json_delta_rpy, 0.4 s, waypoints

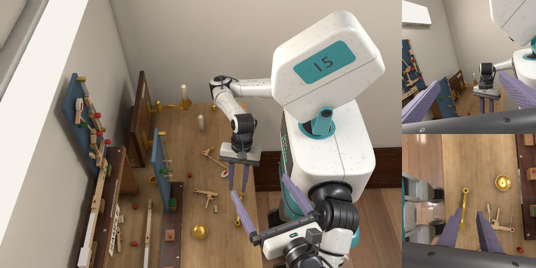R 290 6 143, 7 28 -96, 98 -19 2, 33. L 246 212 466, 36 -93 -7, -93 -36 -5, 128. Base. Camera 338 705 1275, 5 -64 -77, -100 -1 -6

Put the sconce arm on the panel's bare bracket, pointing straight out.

{"right": {"position": {"x": -7.3, "y": 33.5, "z": -81.1}, "rotation": {"roll": -2.5, "pitch": 1.8, "yaw": 1.6}}, "left": {"position": {"x": -0.1, "y": 0.1, "z": 0.0}, "rotation": {"roll": -0.1, "pitch": -0.1, "yaw": 0.1}}, "base": {"forward": 0.1, "left": 0.0, "turn_left": 0.0}}
